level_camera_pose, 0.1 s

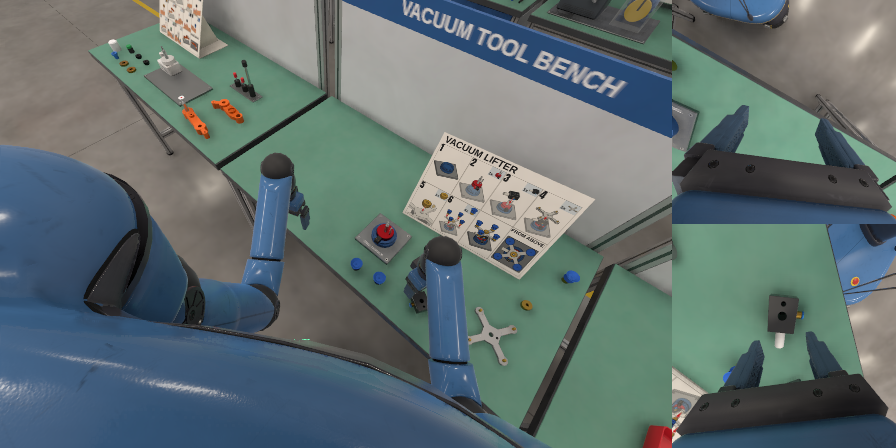R 236 788 263, 1 100 -1, -85 0 -52, 60. L -139 731 460, 0 100 0, -92 0 39, 94. Base. Camera 851, 0 86 52, 100 0 0
R559697316501600499415500448060 L465683365500600500408500539094 B500500500

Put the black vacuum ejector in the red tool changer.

R562699310500600500406500467060
